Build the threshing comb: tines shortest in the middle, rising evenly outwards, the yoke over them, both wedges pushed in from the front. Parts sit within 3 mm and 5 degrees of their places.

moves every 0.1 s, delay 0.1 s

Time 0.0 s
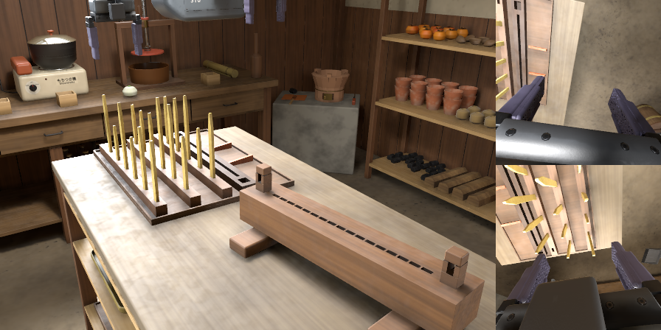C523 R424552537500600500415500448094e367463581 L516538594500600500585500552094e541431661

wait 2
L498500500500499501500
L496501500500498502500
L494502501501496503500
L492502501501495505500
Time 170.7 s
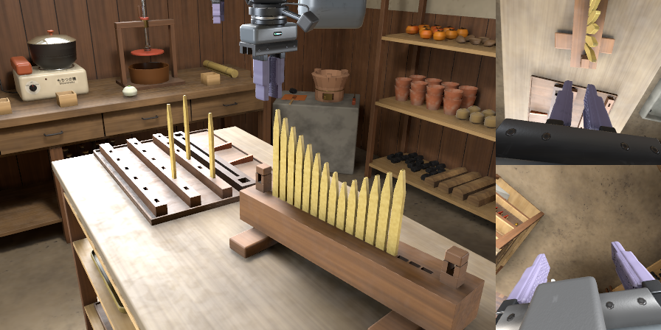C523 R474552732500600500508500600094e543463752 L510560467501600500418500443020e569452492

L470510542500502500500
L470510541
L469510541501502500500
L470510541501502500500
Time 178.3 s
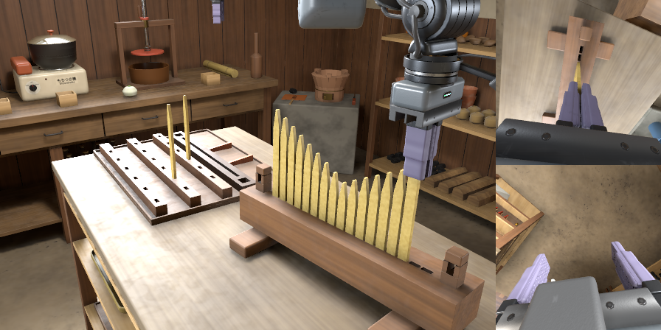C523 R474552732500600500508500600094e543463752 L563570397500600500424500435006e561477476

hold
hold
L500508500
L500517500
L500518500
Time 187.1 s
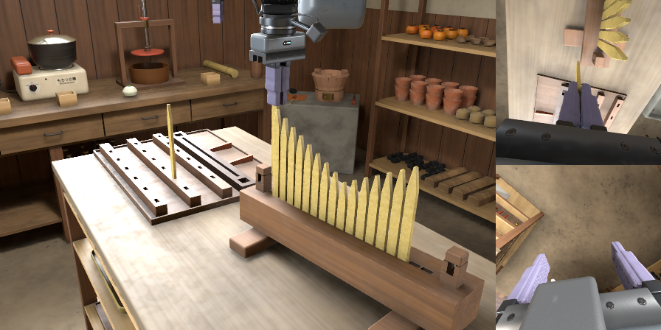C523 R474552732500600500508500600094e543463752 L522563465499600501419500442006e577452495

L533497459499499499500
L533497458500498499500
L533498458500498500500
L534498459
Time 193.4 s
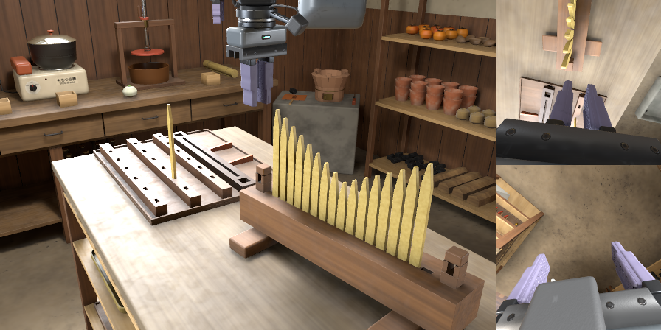C523 R474552732500600500508500600094e542463752 L504559457500600500418500442020e563456487

L464505538500502500500
L465505538
L465505537500501501500e474511492
L464505537500502501500
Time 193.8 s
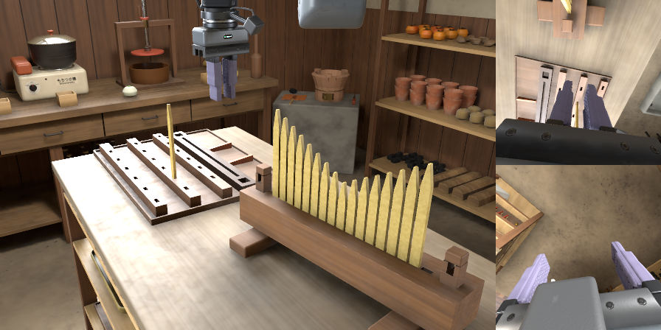C523 R474552732500600500508500600094e542463752 L487562474500600500417500444020e553461483

L464505538501502500500
L464505538
L465506537500501500500
L466506536500502500500e460509502
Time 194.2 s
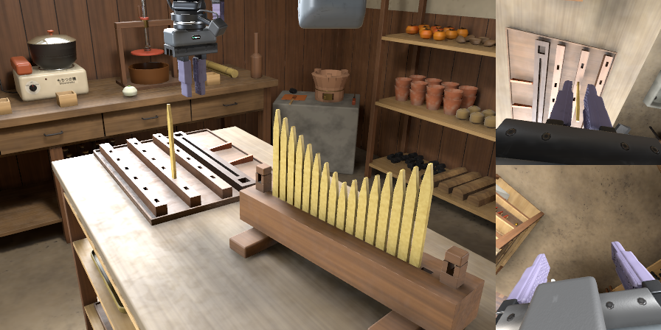C523 R474552732500600500508500600094e542463752 L469564492500600500416500446020e537469480

L468506533e461499509
L476510523500501501500
L487514514
L495510506
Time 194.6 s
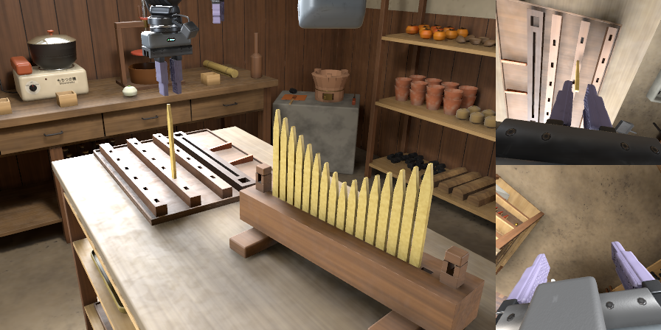C523 R474552732500600500508500600094e542463752 L459569503500600500415500447020e524469483

L498504501
hold
hold
hold
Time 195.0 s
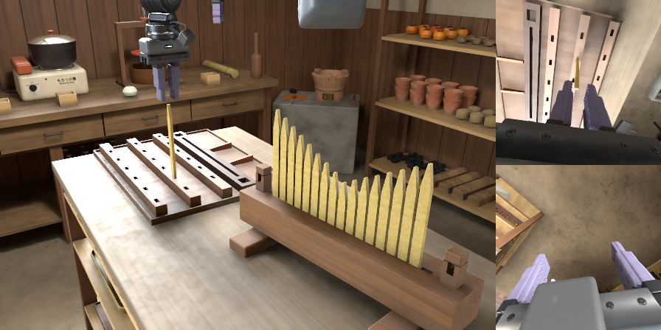C523 R474552732500600500508500600094e543463752 L459570503500600500415500447020e523470483

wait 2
L501515501
L501530501500501499493
L502531501
L500524500
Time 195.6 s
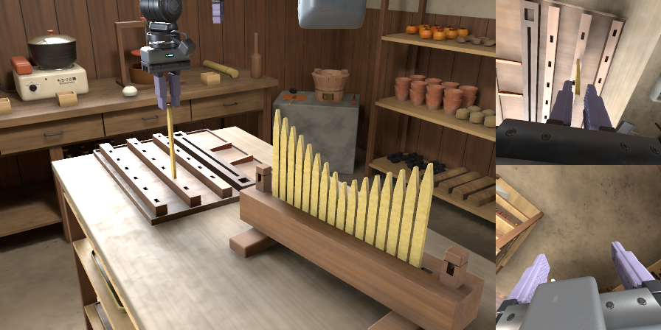C523 R474552733500600500508500600094e543463752 L459578504501600500415501448020e520473483

L500514500
hold
hold
L500500500500500501487
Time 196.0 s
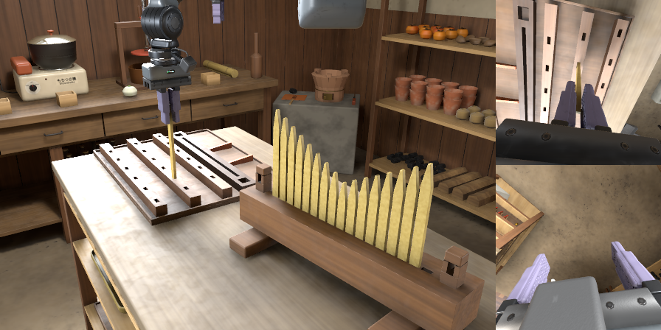C523 R474552732500600500508500600094e543463752 L459583504500600500414500448013e518475482

hold
hold
hold
L500499500
L500489500
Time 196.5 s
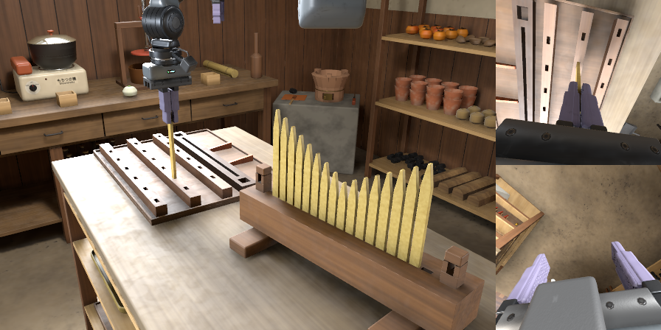C523 R474552732500600500508500600094e543463752 L459583504500600500414500448006e519475482

L500477500
L500463499
L502455498
L506458492500499499500
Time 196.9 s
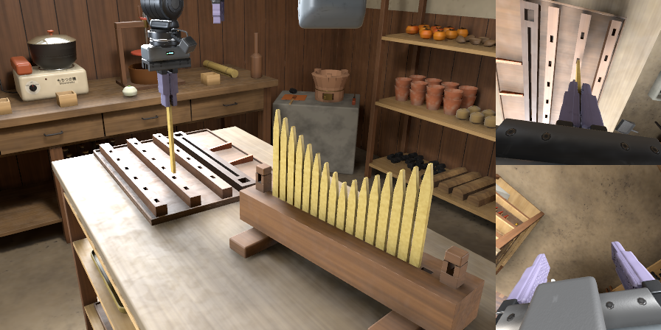C523 R474552732500600500508500600094e543463752 L459568503499600500414499448006e525469482

L513467485e522483502
L522479473e530484501
L529490464500499500500e536491497
L532496461500498500500e537495497
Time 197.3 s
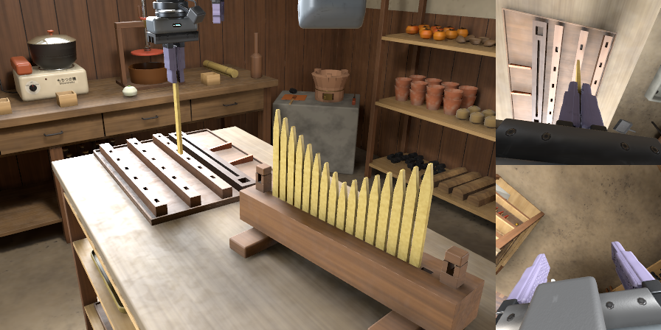C523 R474552732500600500508500600094e543463752 L470558490500600500415500447006e538464482

L533498460e534493501
L534499459500499499500
L534499459500498499500
L533498459e527494505
